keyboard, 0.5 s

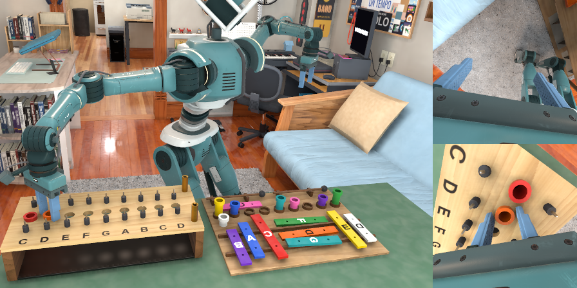R -398 585 810, 0 100 -1, -83 0 55, 39. L 428 410 1644, 0 100 0, -51 0 -86, 110. Base. Camera 704, 3 41 91, 100 -6 0

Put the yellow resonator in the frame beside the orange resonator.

R> d22 r38 w9
